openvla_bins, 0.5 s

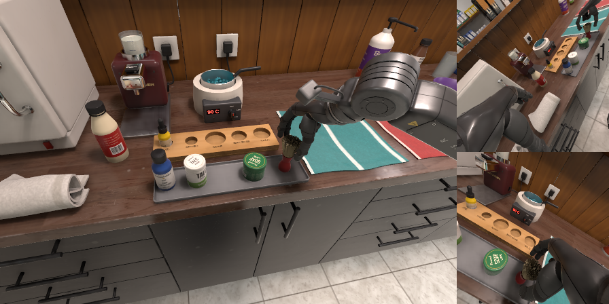R 144 -20 501, -19 73 66, -20 -69 70, 64, tips 15 7 125, 24 86 125, 6 86 125, -10 40 66, -21 39 59. L -395 13 232, -2 72 69, -28 66 -69, 96, tips 15 12 123, 21 -106 124, 4 -106 125, -13 -107 122, -28 -104 102. Base. Head -11 39. Camera 1331, 2 -72 -70

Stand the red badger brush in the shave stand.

128 132 132 128 128 128 171 128 128 128 128 128 128 128 128 128 128 128 128 128 128 128 128 128 128 128 128 128 255 128 128 128 128 128 128 128 128 128 128 128 128 128 128 128 128 128 128 128 128
